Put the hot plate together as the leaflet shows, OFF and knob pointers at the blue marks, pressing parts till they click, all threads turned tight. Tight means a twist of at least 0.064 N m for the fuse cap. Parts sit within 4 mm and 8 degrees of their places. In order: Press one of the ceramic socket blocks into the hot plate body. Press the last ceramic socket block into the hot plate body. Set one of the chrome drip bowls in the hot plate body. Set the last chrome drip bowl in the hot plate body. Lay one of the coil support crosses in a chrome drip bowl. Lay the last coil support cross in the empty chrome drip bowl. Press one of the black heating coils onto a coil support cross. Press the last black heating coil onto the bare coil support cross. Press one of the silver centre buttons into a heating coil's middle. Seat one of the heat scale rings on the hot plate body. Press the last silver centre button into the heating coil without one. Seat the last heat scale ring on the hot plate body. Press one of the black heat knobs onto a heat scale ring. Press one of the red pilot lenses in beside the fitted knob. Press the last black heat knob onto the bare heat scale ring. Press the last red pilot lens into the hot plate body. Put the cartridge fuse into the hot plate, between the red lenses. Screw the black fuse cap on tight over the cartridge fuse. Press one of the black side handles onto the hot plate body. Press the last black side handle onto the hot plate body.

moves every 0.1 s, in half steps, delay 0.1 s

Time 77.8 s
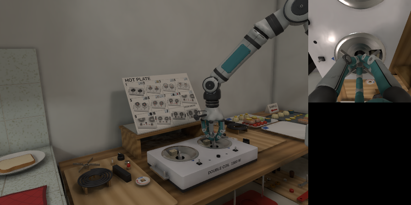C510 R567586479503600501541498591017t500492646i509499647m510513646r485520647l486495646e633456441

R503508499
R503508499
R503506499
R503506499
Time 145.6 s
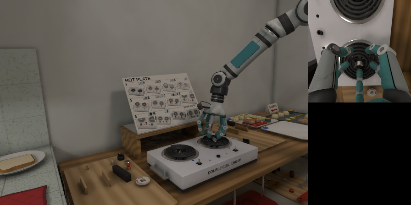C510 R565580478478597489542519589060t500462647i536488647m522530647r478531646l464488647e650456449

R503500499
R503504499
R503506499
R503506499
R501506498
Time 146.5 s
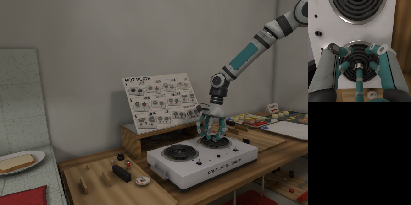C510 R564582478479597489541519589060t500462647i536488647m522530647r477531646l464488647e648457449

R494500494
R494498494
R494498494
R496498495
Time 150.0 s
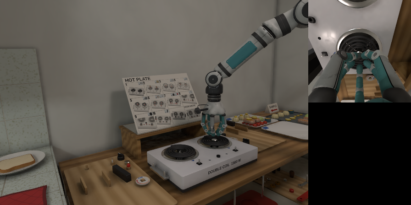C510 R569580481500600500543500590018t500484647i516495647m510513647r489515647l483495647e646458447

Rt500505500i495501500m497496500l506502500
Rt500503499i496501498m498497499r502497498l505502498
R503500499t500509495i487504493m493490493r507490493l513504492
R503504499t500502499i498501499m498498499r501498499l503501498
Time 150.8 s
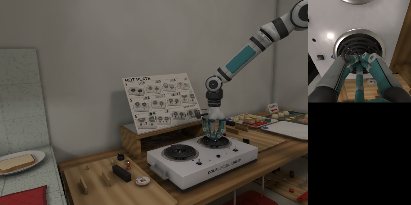C510 R569586481500600500543500590006t500489646i511496646m507509646r494509646l490497646e643460448

Rt500502499i498501499m499499499r501498499l502501499
Ri496502498m498498499r502497499l503501499
Rt500501500i499501500m500500501r500500501l500500501
hold
Rl499500501
Rm500501501
R504510500t500499499i500500499m501502501r499502501l498499501
R506490501498496499500t500496499i503499499m504506501r497505501l494498501
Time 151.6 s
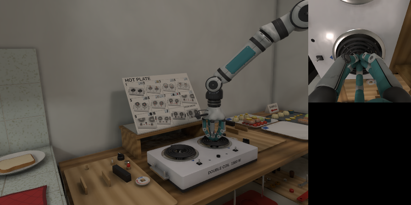C510 R569586481500600500543500590006t500488647i512496648m506508646r493509646l489496646e643461448

R512466507498490499500t500499499i500500499m501502500r499503501l497499501
R537454536500474500500t500497500i503499500m502503500r498503500l497499500
R568464563502458501500t500499500i502500500m501501500r499501500l499500500
R582492578499444502500t500495500i505499500m503504500r497504500l496499500
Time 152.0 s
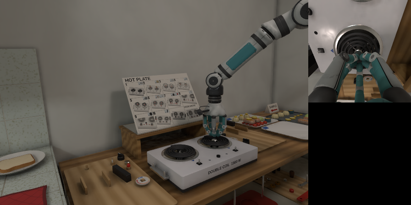C510 R577579488500600500525500597014t500485647i514495647m509512647r491513647l485495647e650456450

R583516584500434500500t500499500i501500500m501501500r499501500l499500500
R582530585500430500500t500496500i504499500m502503500r498503500l496499500
R582534581501432498500t500494500i506498500m504505500r496505500l494498500
R577536575503442499500t500490500i509497500m506508500r494507500l491497500
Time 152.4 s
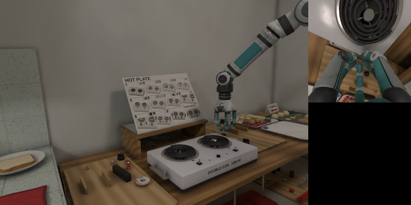C510 R593584505500600499480501598020t500482647i517495647m510514647r489515647l483494647e656456459

R570536566500454500500t500489500i511496500m507509500r493509500l489497500
R551534548500470500500t500489500i512496500m507510500r493510500l489496500
R531532530503484499500t500489500i512496500m507510500r493510500l488496500
R514526513t500489500i512496500m507510500r493510500l488496500
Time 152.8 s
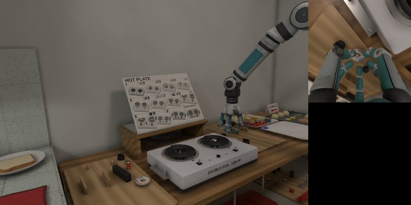C510 R605592518500600499452501588046t500468647i529491646m518524646r482525647l471491647e657459466

R505518503
R503508499500500500500
hold
hold
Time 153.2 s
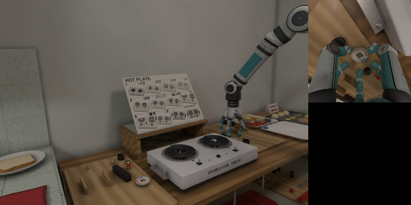C510 R606596519500600500450500587065t500459647i539487646m524533646r476533647l461487647e656461467

hold
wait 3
R502518501
R503538502
R504538500502500501500
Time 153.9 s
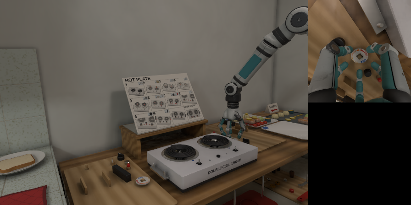C510 R606600519500600500450501587066t500459647i539487646m524533646r476533647l461487647e655463469

R503526499
R501512498
hold
R503498499
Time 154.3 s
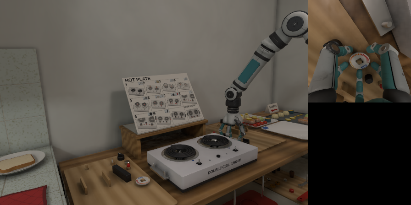C510 R606604519500600500450500587066t500459647i539487646m524533646r476533647l461487647e654465470

Rt500502500i499500500m499499500r501499500l502501500
Rt500505500i496501500m497496500r503496500l505502500
hold
Rt500505500i496502500m497496500r503496500l505501500
Rt500505500i496502500m497496500r503496500l505501500
Rt500505500i496501500r503496500l505501500
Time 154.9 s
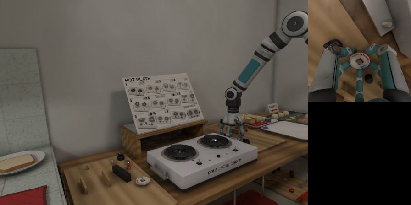C510 R606604519500600500450500587053t500466647i535489646m521528646r479528647l467489647e654465470

Rt500505500i496501500m497496500r503496500l505502500
Rt500499500i496501500m500501500r501500500l500501500
Ri496501500r500500499
Rt500505498i496501499m497496498r503495498l506502498
Rt500509497i492503496m494491496r507490496l511503496
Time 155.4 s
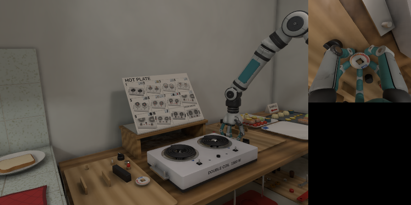C510 R606604519500600500450500587052t500467647i531490647m520528647r480528647l468490647e654465470

Rt500511496i488504495m492488495r509487495l515504494
hold
Rr508489495l513504495
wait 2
R503474499
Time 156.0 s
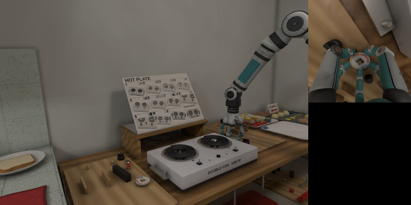C510 R606604519500600500450500587049t500468646i531490646m519526646r481526647l470490646e654465470

R502448497
R497426482
R488414461
R478424434
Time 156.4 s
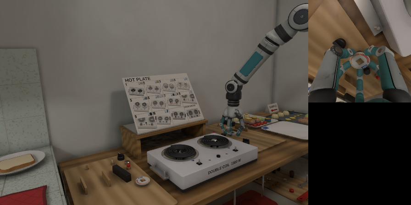C510 R604587513500600501450499587049t500468646i531490646m519526646r481526647l470490646e659456463

R471444411
R467464397
R465478394
R465488394
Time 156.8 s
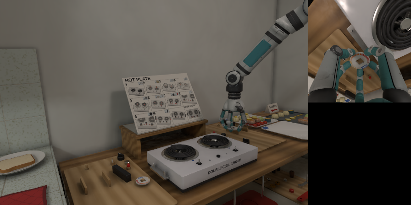C510 R597580493500600501450499587049t500468646i531490646m520526646r481526647l470490646e660450450

R465494394
R466498392
R466500392
R467500402
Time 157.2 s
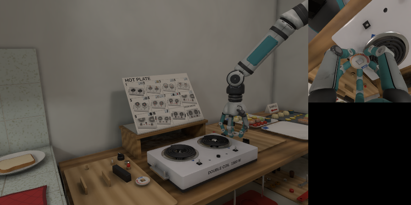C510 R588580467500600501450499587049t500468646i531490646m520526646r481526647l470490646e658448440

R473502415
R483510439
R490516462
R495518481
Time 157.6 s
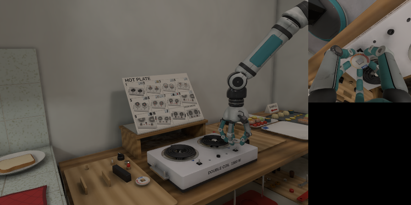C510 R584582455500600501450499587049t500468646i531490646m520526646r481526647l470490646e655449435

R500516496
hold
hold
R503498499
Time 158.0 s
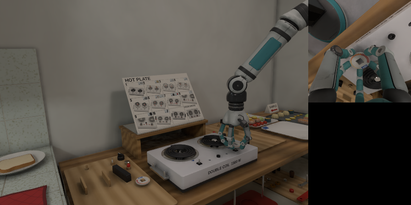C510 R584585455500600500450500587049t500468646i531490646m520526646r481526647l470490646e654450436

hold
Ri489503496m491490496r508488495
hold
hold
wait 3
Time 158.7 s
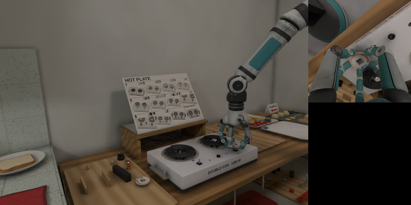C510 R584585455500600500450500587049t500468646i531490646m519526647r481526647l470490646e654450436

R503500499
R504502498500502500500
R504504498
R505504499500502500500
R505506499
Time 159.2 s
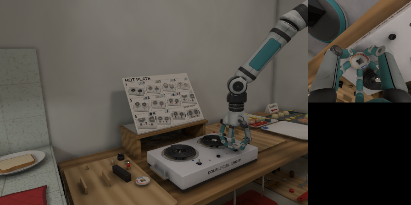C510 R584586454500600500451500587049t500468646i531490646m519526647r481526647l470490646e653450436

R503508499
R503508499
R503506499
R503506499
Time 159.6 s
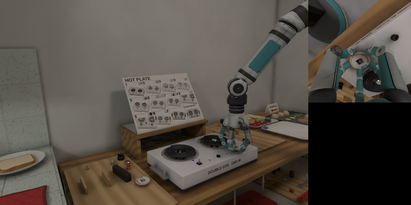C510 R584588454500600500452500588049t500468646i531490646m519526647r481526647l470490646e652451436

R503506499
hold
R503500499
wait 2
Rt500506498i493501498m495493497r505493497l508502497
Rt500501500i499500500m499499500r501499500l501500500
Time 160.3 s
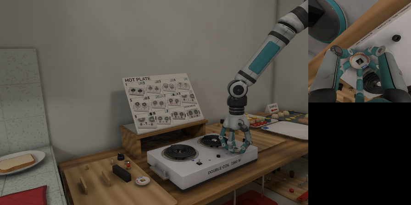C510 R585589454500600500452500588051t500467647i532489647m520527647r481527647l468490647e651451436

Rt500499500i501500500m500501500r500501500l499500500
Rm500501500r499501500
Rt500499500i501500500m500501500l499500500
Rm501501500r499501500
Rt500496500i504499500m503504500r498503500l496499500
Rt500494500i507498500m504506500r496506500l493498500
Ri508497500m504506500r495506500l492497500
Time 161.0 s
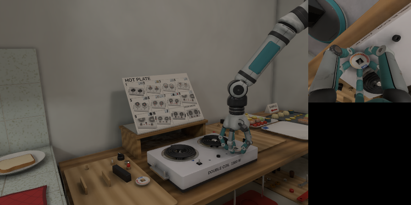C510 R585589454500600500452500588056t500464647i534489646m521529647r479529647l466489647e651451436

Ri507498500m504505500r496505500l493498500
Ri505498500
hold
hold
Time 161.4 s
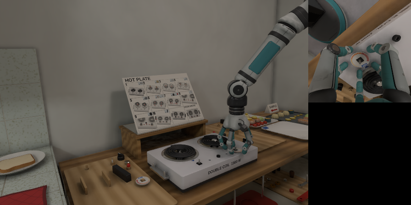C510 R585589454500600500452500588067t500460647i541486646m525535647r475534647l459487647e651451436

Ri501500500l500499500
Rm499500500l501500500
Ri499501501m499499500r500500499
Rr501499500l502500500
R502492501i498501500m499498500r501498500
R502474501i498501500l502501500
R503456499t500504500i497501500m499498500r501499500l502501500
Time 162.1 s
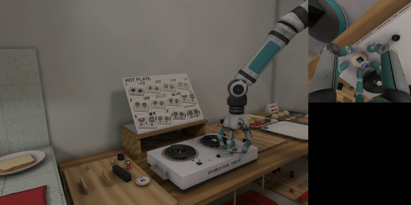C510 R584585454500600500452500588065t500460647i540487647m524533646r476533646l461487647e653450436

R503446499t500507500i494502500m497496500r503497500l505502500
R503448499t500510500i492503500m495493500r505494500l508503500
R503460499t500506500i490503500m494492500r506492500l510503500
R503476499t500506500m494492500r506491500l507502500
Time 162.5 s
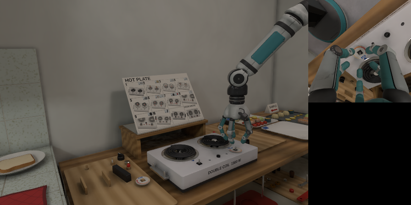C510 R585576454500600500452500588050t500469647i533490647m520527647r480528647l468490647e659446434

R501488498t500504500i494502500m497496500r503496500l505502500
Rt500501500i498501500m499499500l502501500
Rt500505498i494502498m497496498r503496498l506502498
Rt500501500i498501500m499499500r501498500l502500500
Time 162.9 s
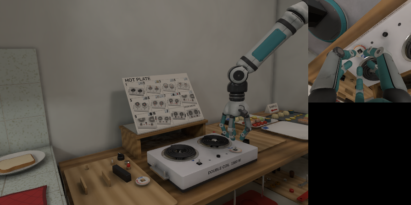C510 R584575454500600500452500588038t500474646i526492646m516522646r484522646l474492646e660446434

Rm499499500l501500500 B500501500
B500505500
B500511500
B499517500
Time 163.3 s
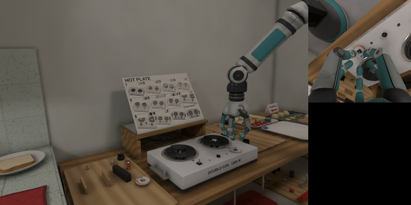C510 R582575453500600500452500588038t500473647i526492647m516522646r484522647l474491646e657446433

B499523500
R503498499 B499529499
B499534499
B498539500
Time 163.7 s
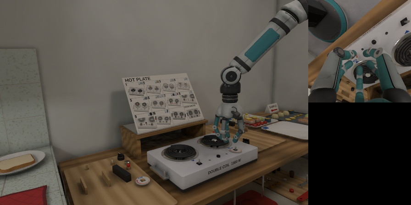C510 R572575447500600500452500588038t500473647i526492647m516522646r484522647l474491646e647446426

B498544500
B498548499
B498551499
B498554499
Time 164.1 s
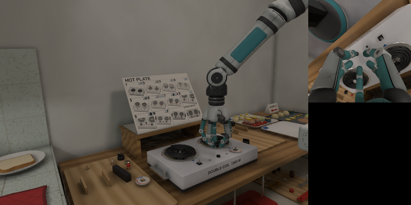C510 R551575435500600500452500588038t500473647i526492647m516522646r484522647l474491646e629446416

B498556499
B498558499
B498558500
B498558500
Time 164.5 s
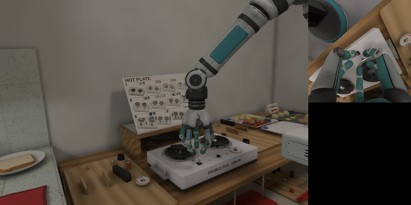C510 R532575423500600500452500588038t500473647i526492647m516522646r484522647l474491646e607446403

B498558499
B498557499
B498554499
B498552499
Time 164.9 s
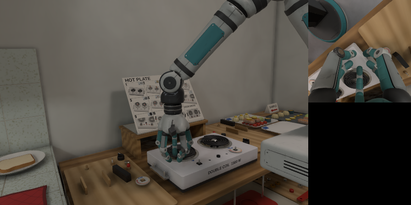C510 R510575411500600500452500588038t500473647i526492647m516522646r484522647l474491646e585446390

R504498500499500502500 B498549499
R503498499 B498545500
B498540500
B499535499
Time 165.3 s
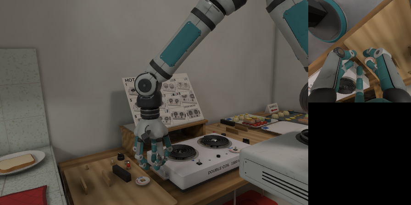C510 R491575399500600500453500588038t500473647i526492647m516522646r484522647l474491646e568446380

B499530499
B499525500
B499519500
B500512500
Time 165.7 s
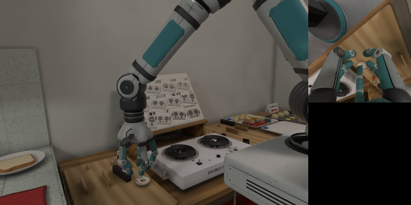C510 R483575395500600500453500588038t500473647i526492647m516522646r484522647l474491646e559446374

B500506500
hold
hold
hold
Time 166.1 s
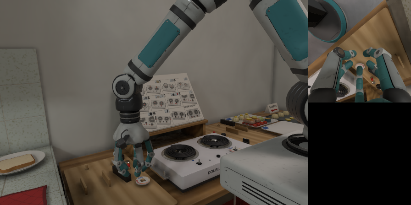C510 R482575394500600500453500588038t500473647i526492647m516522646r484522647l474491646e557446373

hold
R496504523t500503500i497501500m499499500r501498500l501501500
R492508553499500497500t500501500i498500500m500499500r501499500l500501500
R484514583498500496500t500505498i494502497m497496498r504495498l505502498
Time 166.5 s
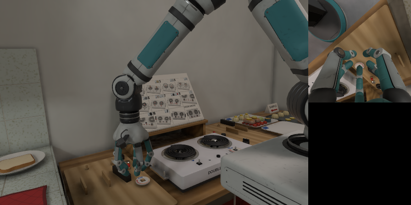C510 R481576400501600500453501588036t500475647i524492647m516521646r484521647l475492646e555448376

R479518603496500495500t500502500i498500500m500499500r501499500l501500500
R477520614497498494500t500501500i499500500m500501500l500499500
R478522617498498492500t500502499i496501499m498498499r502497499l503501499
R478522617496500491500t500499500i500500501m500500501r500500501l500500501
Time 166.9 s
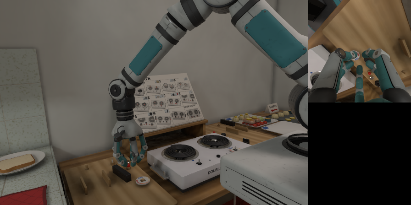C510 R475582428507600496452507588030t500478646i521493646m514520645r487518646l477493645e545458389

R476522616495500493500t500501500i499500500m500500501r501499500l500500501
R476522616497498494500t500503499i496501498m498497499r503497498l503501499
R477522614497498494500t500499500i501500500m499499500r500501500l501500500
R479524608499500495500t500498501
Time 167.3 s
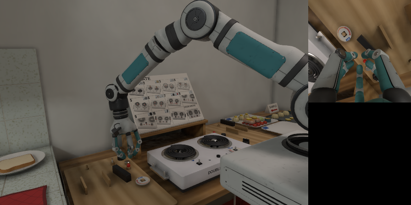C510 R470586450513599492452513587027t500479645i519494645m513518646r488517645l479493646e536475404

R481526596500500496500
R487526569r499501501
R494526543500498500500
R499522518
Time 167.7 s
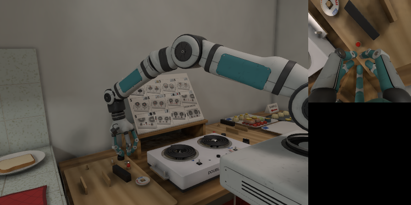C510 R467593467515598491452516586031t500476647i522493646m514519646r486519647l478493646e531492413

R501518503502500501500
hold
R503500499
hold
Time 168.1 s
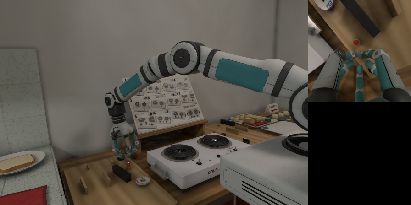C510 R466596467515599491452515586031t500476647i522493646m514519646r486519647l478493646e531494414

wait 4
R501516498
R501534498
R503536499
R502526501
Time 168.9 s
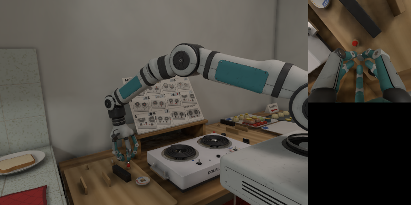C510 R466601467515598491452515586031t500476647i522493646m514519646r486519647l478493646e530498415

R499514502503500506500
R496502502507500511500
R495498504508500514500
R494498503508500514500
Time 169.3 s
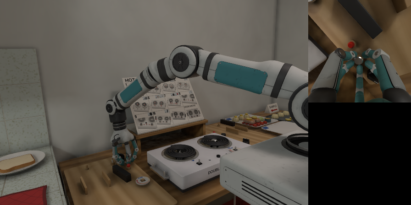C510 R465604468510599495451509587031t500476647i522493646m513519646r486519647l478493646e531495414

R495498504506500513500
R495498504507500511500
R499498502505500507500
R500498500
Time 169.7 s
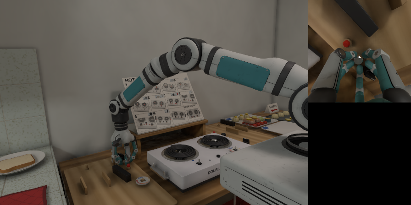C510 R463604469501600500451500587031t500476647i522493646m513519646r486519647l478493646e532491413

hold
Rt500502500i499500501m500499501r501498500l501500501
Rt500506500i496501501m498497501r503495500l504502501
Ri495501500m497496500l504502500
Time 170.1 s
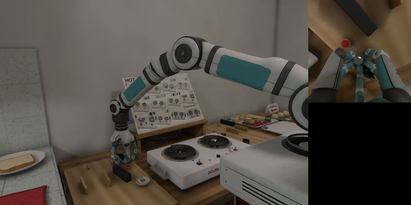C510 R463604469500600500451500587028t500478647i521493647m513518647r487518647l479493647e532491414

Rt500506500i494502500m496495500r503495500l506502500
Rt500501499i494502499m496495499r501499499l506502499
Rt500503498i497501498m498498498r502497498l503501498
Rt500506496i493502495m496494495r505493495l508502495
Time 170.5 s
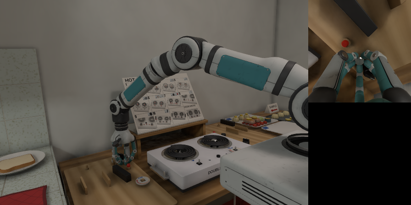C510 R463604469500600500451500587023t500481647i518494648m511516648r488516647l481494648e532491414

Rt500510496i489504493m493490493r508489494l512504493
Rt500510495i488504493m493489493r508488493l513504493
hold
hold
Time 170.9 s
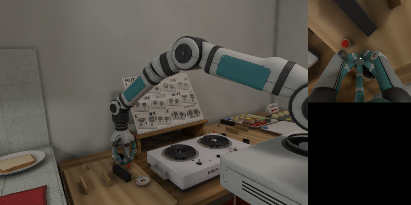C510 R463604469500600500451500587021t500482647i517494646m511515646r489515647l482494647e532491413

R504472498
R506448490
R516442454500502500500
R526450416500504500500
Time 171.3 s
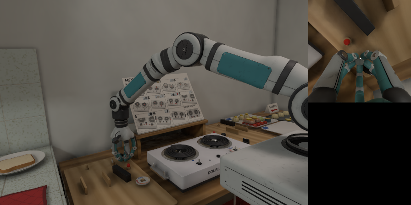C510 R464596465500600500451500587020t500482646i517494646m511515646r489515647l482494647e535483410

R538456399500504500500
R554462404500504500500
R580464431498504499500
R603466463498506499500
